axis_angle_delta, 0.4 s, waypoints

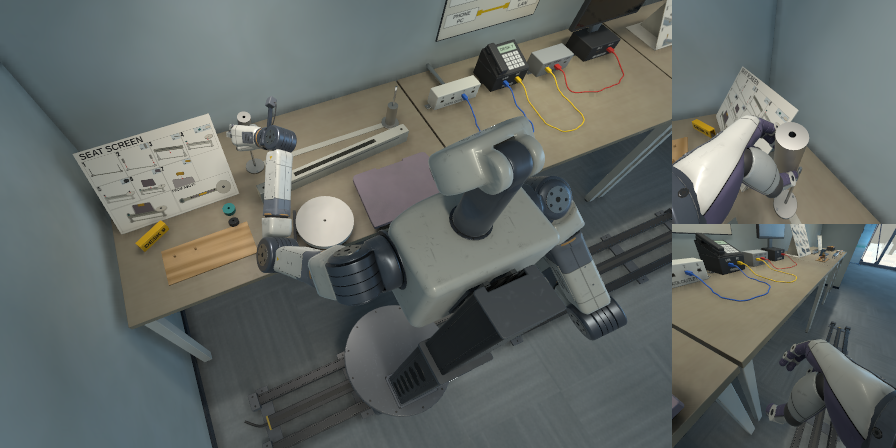R 250 -431 802, 49 8 -87, 17 -99 0, 60, tips 15 9 124, 24 84 125, 7 84 125, -10 40 66, -21 40 60. L 737 293 1029, 73 -14 -67, -28 -96 -10, 31, tips 15 -23 124, 24 -69 125, 5 -70 125, -10 -43 56, -22 -42 50. Base. Camera -175 379 1962, 45 -20 -87, -40 -92 1

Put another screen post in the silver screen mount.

right position: 0.0 0.0 0.0; rotation: 0.69 -0.63 0.36 0.1; thumb: 0.0 0.0 0.0; index: 0.0 0.0 0.0; middle: 0.0 0.0 0.0; little: -0.1 0.0 0.0
left position: 4.5 0.5 -1.3; rotation: -0.59 0.45 0.67 9.1; gripper: 1.7; thumb: 0.3 -2.9 -1.0; index: -0.2 1.4 -0.4; middle: 0.1 1.3 -0.5; ring: 0.0 0.0 0.0; little: 0.0 0.0 0.0
base: 0.0 0.0 0.0
